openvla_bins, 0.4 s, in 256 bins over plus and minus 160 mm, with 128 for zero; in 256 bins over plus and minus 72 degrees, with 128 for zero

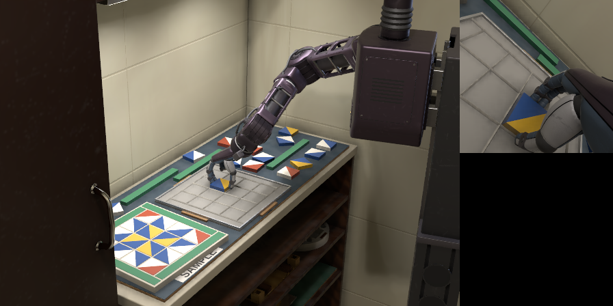R -22 80 1932, -2 90 43, -84 -25 48, 43, tips 13 11 104, 20 66 105, 5 66 105, -8 36 47, -18 35 42. Base. Camera 933, 1 -90 -43

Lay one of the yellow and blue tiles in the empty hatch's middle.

128 128 128 128 128 128 141 127 110 131 129 138 129 128 138 130 128 128 128 128 128 128 128 128 128
